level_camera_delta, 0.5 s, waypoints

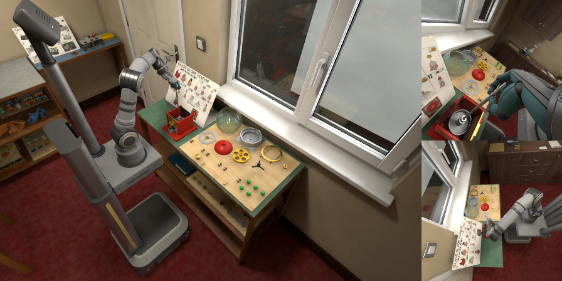R -192 808 1139, 17 98 14, 68 -1 -73, 0, tips 8 32 89, 18 45 92, 5 38 52. Base. Camera 1920, 0 74 68, 100 0 0

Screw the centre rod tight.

R498501499500500501510t502490501i496513499m500499504
